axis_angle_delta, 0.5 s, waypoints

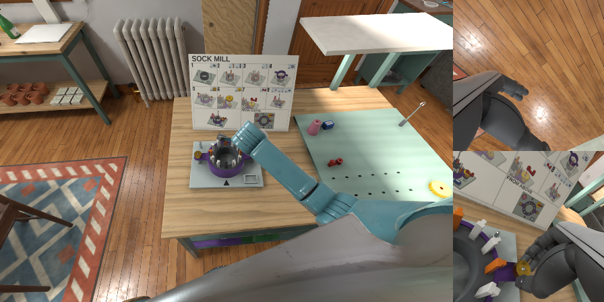R 460 -267 853, -1 0 -100, 59 -81 0, 17, tips 11 29 123, 20 63 125, 4 60 124. L -258 381 640, -95 20 -25, -27 -9 96, 96, tips 15 12 123, 21 -106 124, 4 -106 125. Base. Head -21 54. Camera 114 -26 1427, 55 -21 -81, -36 -93 0

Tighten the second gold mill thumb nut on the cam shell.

right position: 0.0 0.0 0.0; rotation: -0.14 -0.49 -0.86 0.2; gripper: 0.2; thumb: 1.6 2.8 -1.2; index: 0.0 -2.0 -0.8; middle: 0.1 -0.9 -0.4
left position: 0.0 0.0 0.0
base: 0.0 0.0 0.0
